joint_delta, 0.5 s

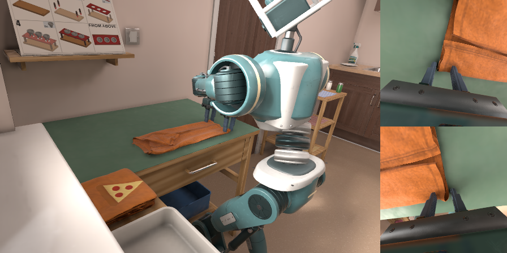R joints 65 47 -87 125 68 -82 79, 335 -136 18, 0 9 -100, -2 -100 -9, 35. L joints 75 -23 -91 36 75 -87 -120, 480 -140 19, 0 10 -100, 2 99 10, 35. Torso joints 351. Base. Camera -417 781 516, 69 -60 -39, -63 -77 7

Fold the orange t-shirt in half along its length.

R496499498499495503500500 L496498499492498504496500 B500500500
